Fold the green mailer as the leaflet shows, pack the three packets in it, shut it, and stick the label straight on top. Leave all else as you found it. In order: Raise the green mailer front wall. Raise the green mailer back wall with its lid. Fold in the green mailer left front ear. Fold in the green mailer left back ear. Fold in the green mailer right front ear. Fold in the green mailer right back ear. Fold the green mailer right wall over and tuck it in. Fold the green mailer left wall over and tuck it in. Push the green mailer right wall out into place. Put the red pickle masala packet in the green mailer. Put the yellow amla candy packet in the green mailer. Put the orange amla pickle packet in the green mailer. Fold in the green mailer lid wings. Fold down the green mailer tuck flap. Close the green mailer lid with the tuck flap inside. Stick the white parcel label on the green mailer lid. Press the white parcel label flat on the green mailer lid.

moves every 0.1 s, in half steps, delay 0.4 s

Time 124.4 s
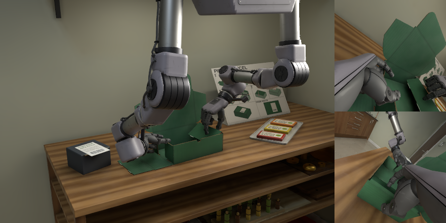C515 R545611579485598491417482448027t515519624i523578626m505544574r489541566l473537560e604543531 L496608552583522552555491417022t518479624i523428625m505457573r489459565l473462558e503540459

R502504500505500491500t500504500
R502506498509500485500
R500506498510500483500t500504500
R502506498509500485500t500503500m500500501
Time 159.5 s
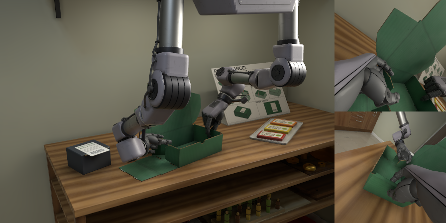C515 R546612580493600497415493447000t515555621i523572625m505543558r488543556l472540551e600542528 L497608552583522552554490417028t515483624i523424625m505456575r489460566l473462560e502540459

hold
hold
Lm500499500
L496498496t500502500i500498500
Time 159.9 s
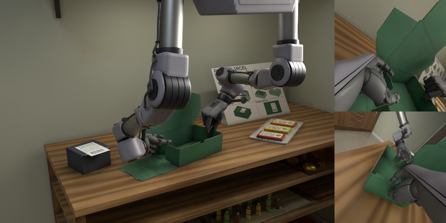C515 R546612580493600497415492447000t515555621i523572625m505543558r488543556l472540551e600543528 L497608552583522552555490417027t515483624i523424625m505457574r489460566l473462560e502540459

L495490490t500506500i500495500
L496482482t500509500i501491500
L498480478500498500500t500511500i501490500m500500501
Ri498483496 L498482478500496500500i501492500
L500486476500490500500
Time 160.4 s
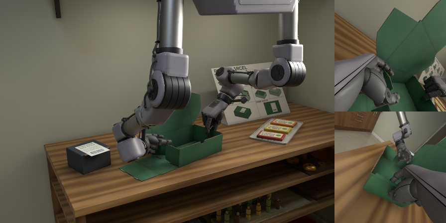C515 R546612580493600497415492447000t515555621i523572625m505543558r488543556l472540551e600543528 L497608552583522552554490417029t515484624i523423625m505457574r489460566l473462560e503540458

L501490472500484500500
L501492470500482500500
L499492474500484500500
L498496484500490500500
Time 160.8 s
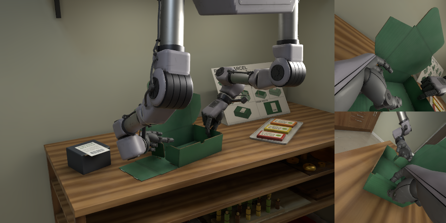C515 R546612580493600497415492447000t515555621i523572625m505543558r488543556l472540551e600543528 L497604548582522553556490418045t515495624i524412626m505456575r489460566l473462560e504537451

hold
hold
hold
hold
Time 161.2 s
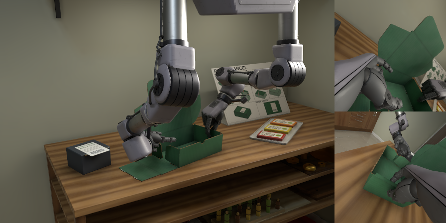C515 R546612580493600497415492447000t515555621i523572625m505543558r488543556l472540551e600543528 L498603543575522563566490425047t515496624i524411626m505456575r489460566l473462560e507534445

hold
L494498497
L491498495
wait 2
R497530494 L496502496
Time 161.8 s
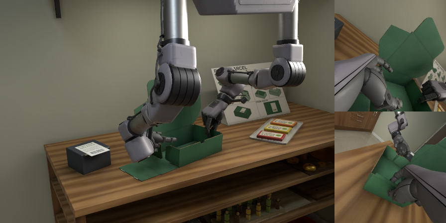C515 R546612580493600497415493447000t515555621i523572625m505543558r488543556l472540551e600543528 L498603543574522563566490426047t515496624i524411626m505456575r489460566l473462560e507534445

R497528494t502506497i499487497 L496508496
R497524494t501504499i499489498 L496514496
R497520494t501502500i499491499 L496516496
R497514494t501501500i499492499 L494518497498498500500
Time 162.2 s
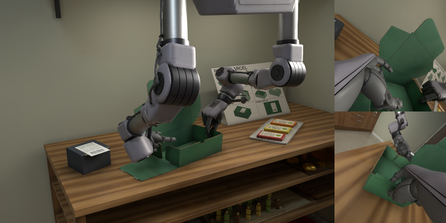C515 R546612580493600497415493447000t515555621i523572625m505543558r488543556l472540551e600543528 L497603543574522563566490426047t515496624i524411626m505456575r489460566l473462560e507534445

R497510494i500493499 L496518496
R497508494t500501500 L498516496
Rt500501500i500494499 L498510498
Rt500500499
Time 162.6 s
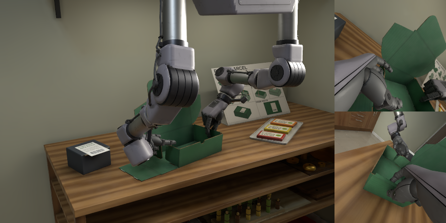C515 R546612580494600497415494447000t516553622i523573625m505543558r488543556l472540551e600543527 L497606543574522563566490426047t515496624i524411626m505456575r489460566l473462560e506536447

Rt500500499
R497508494502500496500 Lt497500500
Ri500494499m500502505r500499501 Lt496500500
Rt500500501 Lt496499500
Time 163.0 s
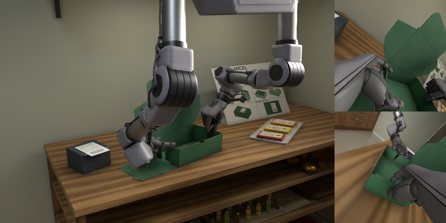C515 R546612580495600498415495447000t516553622i523573625m505543559r488543556l472540551e599542527 L497608543574522564567490426047t517496624i524412626m505456575r489460566l473462560e506536448

Lt497497500i500502500
L498508496t498495500i500505500
L498510496i500505500
L497510494t498495500i500505500
Rl500499501 L499510494t497495500
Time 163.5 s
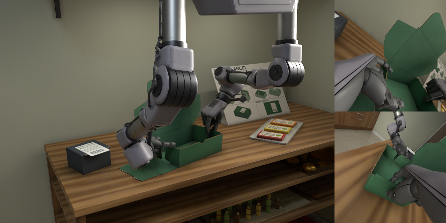C515 R546612580496600498415495448000t516552622i523574625m505543559r488542557l472540551e599542527 L497608543574522564567490426047t517497624i524412626m505456575r489460566l473462560e506536448

hold
R498500498500500500500i500494499 L498500498500500500500t497496500
Li500501500
Rt500502499i500494499m500501503 Lt498500500i500502500
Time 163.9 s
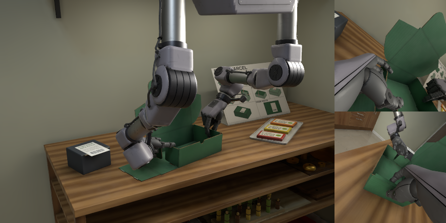C515 R546612580496600498415495448000t516551623i523574625m505543560r488542557l472540551e599542527 L497608543574522564567490426042t518494624i524417625m505456575r489460566l473462560e506536449

Rt500503499 Lt498498500i499505500m500500497r500500498l500500498
Lt498497500r500500497
Rt500503499 Lt499496500i500505500m500500497r500500497l500500497
Lt499496500i500502500m500500497r500500497
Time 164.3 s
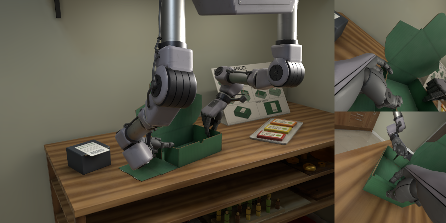C515 R546612579495600498415495448000t516551623i523572625m505545563r488542557l472539552e599542527 L496608543574522564567490426038t517491624i524418625m505456575r489460566l473462560e506536448

L504508500i500500499m500500497l500500498
L506514499t498498500i500499500r500499498l500499499
L506514499498500500500i500498500r500499500
Lm500500501r500500501
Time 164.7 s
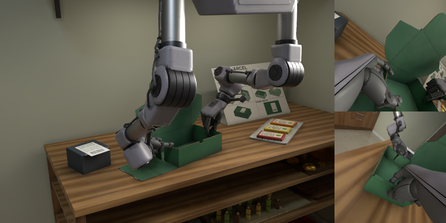C515 R546612579496600498415495448000t516551623i523572625m505545564r488542557l472539552e599542527 L496608543574522564567490426035t517489624i523423626m505456571r489460563l473462557e506536449

Li501496501m500500502l500500501
Lr500501502
Lm500500502l500501502
Lt496502500i500496500
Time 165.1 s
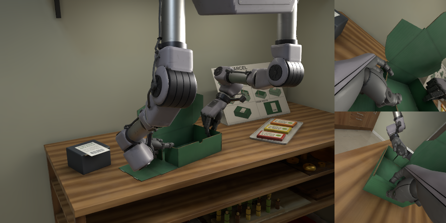C515 R546612579496600498415495448000t516551623i523572625m505545564r488542557l472539552e599542527 L497609543574522564567490426030t519486625i523424625m505456569r488459561l473462556e506537449

Lr500500501
Lm500500501
Rt501503499
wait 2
R500504498t500505498i499493499r500500501 Lr500500501l500500501
R498506496t501512495i499487497
R498510496t502516493i499484496
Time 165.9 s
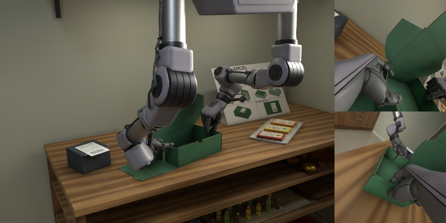C515 R546612579496600498415495448000t516551623i523572625m505545564r488542557l472539552e599542527 L497609543574522564567490426030t519486625i523424626m505456572r489460564l473462558e506537449

R498514496r500500499l500501499
R498518496t503518492i499485496m500500499
R498522496t502516493i499484495
Rr500501499
hold
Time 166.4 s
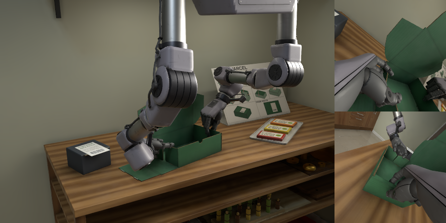C515 R546612579495600498415495448000t516551623i522569625m505545563r488542558l472539552e598542526 L497609543574522564567490426030t519486625i523424626m505456572r489460565l473462559e506537449

R500520498
hold
hold
hold
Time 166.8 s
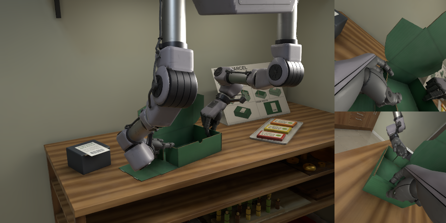C515 R545612579494600498415494447000t515550623i522568624m505545562r488543556l472540551e598542526 L498609543574522564567490426030t519486625i523424626m505456572r489460565l473462559e506537450

Rt502515494i499487497 L495488494m500500501
R500518498t502514494i499489497 L493468493498502500500t496501500i500497500
R500518498498502498500t502512495i499490498 L489460491499506506500t498499500i500501500m500500501r500500501l500500501
Ri499491498 L485466491499512512500t500497500m500500501
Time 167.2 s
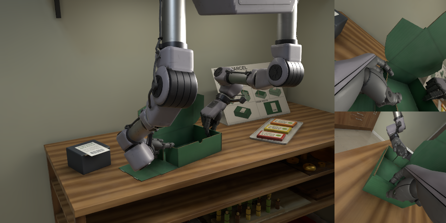C515 R545612579494600498415494447000t515550623i522568624m505545562r488543556l472540551e598542526 L498609543574522564567490426030t519485625i523424626m505456572r489460565l473462559e506537450

R500516498500504496500t502511496 L485474491498518518500
R500516498i500492498 L483478492496522524500
L483482490497524526500
R500516500498502498500t502511496 L481484490497524526500
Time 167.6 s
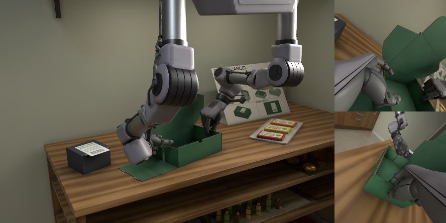C515 R545612579494600498415493448000t515550624i522568625m505545562r488543556l472540551e599542527 L496603541575526561565491424032t515486625i523422626m505457574r489460566l473462559e505534443

L481482490497524526500
R500514500i500493498 L483482488499526526500
R500514500500502498500t502510496 L483486488499524526500
L481486488497524528500
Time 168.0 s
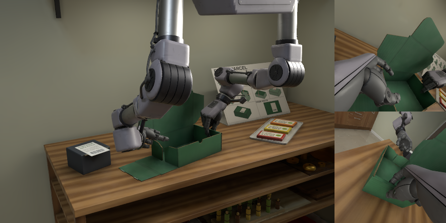C515 R545612579494600498414494449000t515549624i522568625m505545562r488543556l472540551e599542526 L493599539578541547552499415029t515484625i523423626m505457574r489460566l473462560e501532440

L481488488497524526500
R500512500498504498500 L481490488497526526500
L483494490501526526500
L487496491504526524500
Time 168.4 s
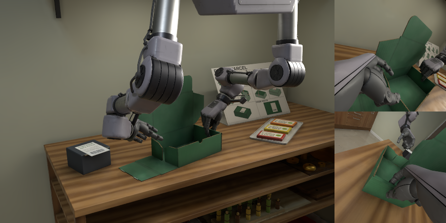C515 R545612579493600498414493450000t515549624i522568625m505545562r488543556l472540551e599542526 L489597536575557532535506407029t515484625i523423626m505457574r489460566l473462560e496530438

R500512502500502498500 L487496489506526524500
L487498489508526523500
R498510502 L489500489510526521500
R498510502498502498500 L489500491510528521500
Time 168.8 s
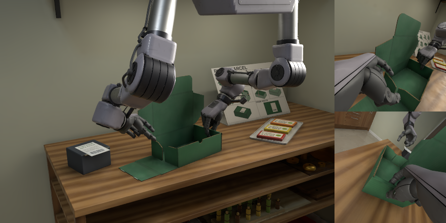C515 R545612579493600498413493451000t515549624i522568625m505545563r488543556l472540551e600542526 L485595532567572518515510402029t515484625i523423626m505457574r489460566l473462560e492529438

L487500489508528521500
L485500489508528523500
R500510502500504498500 L487502489508528523500
R500508502 L487504489508526521500
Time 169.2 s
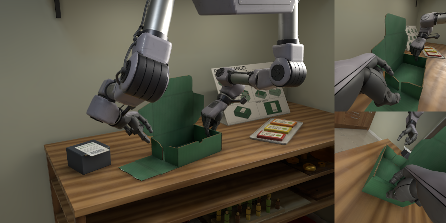C515 R545612579493600498413493452000t515549624i522568625m505545563r488543556l472540551e600542526 L482595530557582510493517402029t515484625i523423626m505457574r489460566l473462560e488528438

L487504489508526521500
L487504487508528521500
R498508502498502500500 L487504487508528523500
L487504487508526523500
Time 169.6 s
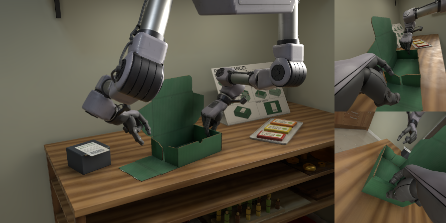C515 R545612579493600498412493453000t514549624i522568625m505545563r488543556l472540551e600542526 L479596527543590505469520407029t515484625i523423626m505457574r489460566l473462560e486528439

L487504487508526521500
R498506502500502498500 L487504487508528521500
R498506502500504498500 L489504487508526519500
L489504489508522519500
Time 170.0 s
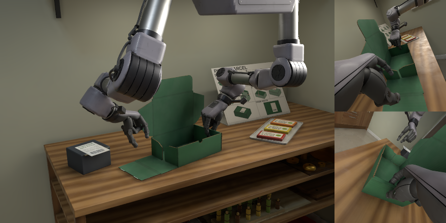C515 R545612579492600497412492454000t514549624i522568625m505545563r488543556l472540551e601542526 L476597524528596503448518417029t515484625i523423626m505457574r489460566l473462560e485528439

R498506502498502500500 L491504491506518516500
L495502494503512510500
L498502498
hold
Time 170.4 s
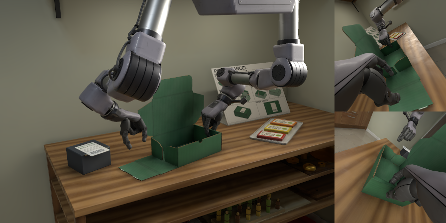C515 R545612579493600497411492455000t514549624i522568625m505545563r488543556l472540551e601542525 L472598521514599505430514430029t515484625i523423626m505457574r489460566l473462560e485527438

hold
hold
hold
hold
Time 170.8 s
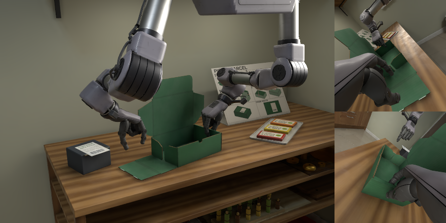C515 R545612579492600497411492455000t514549624i522567625m505545563r488543556l472540551e601542526 L471598520508599506425510435029t515484625i523423626m505457574r489460566l473462560e486527438

L500500504
hold
hold
L500500500
hold
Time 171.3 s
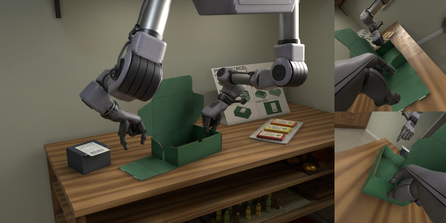C515 R545612579492600497411492455000t514549624i522567625m505545563r488543556l472540551e601542526 L471598520508599506425510435029t515484625i523423626m505457574r489460566l473462560e486528438

hold
Lt499503500i500496501
Lt499511501i501488502
Lt500519500i502478500
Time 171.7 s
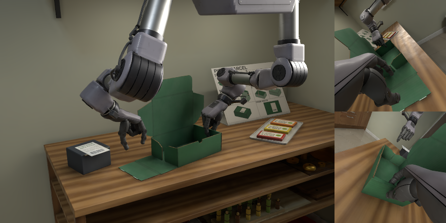C515 R545612579492600497411492455000t514549624i522567625m505545563r488543556l472540551e601542526 L472598521508599506425510435029t515484625i523423626m505457574r489460566l473462560e486528438

Lt501519499i502479498
Lt501514499i501488498
Lt500510498i501493498
Lt500507498
